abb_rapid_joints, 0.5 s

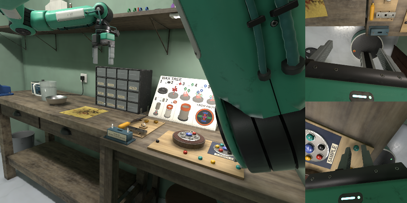R joints 20 22 -19 75 27 -88 56, 582 -332 37, 1 0 -100, -70 -71 0, 25. L joints 51 57 -57 122 -108 99 -123, 476 278 329, 0 0 -100, 0 -100 0, 110. Torso joints 901. Base. Camera 5 -398 318, 77 60 -20, 62 -78 7
T_ROB_R: MoveAbsJ [19.7,22.4,-19.3,75.0,26.7,-87.6,56.1], vmax, fine, tool0;
T_ROB_R: g_MoveTo 25.0;
T_ROB_L: MoveAbsJ [51.3,56.7,-57.2,121.5,-107.8,99.4,-122.7], vmax, fine, tool0;
T_ROB_L: g_MoveTo 110.0;
Set_torso [901.1];
Set_base [0.0,0.0,0.0];

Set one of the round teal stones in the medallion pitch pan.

T_ROB_R: MoveAbsJ [19.9,21.7,-19.6,72.7,26.3,-85.7,55.6], vmax, fine, tool0;
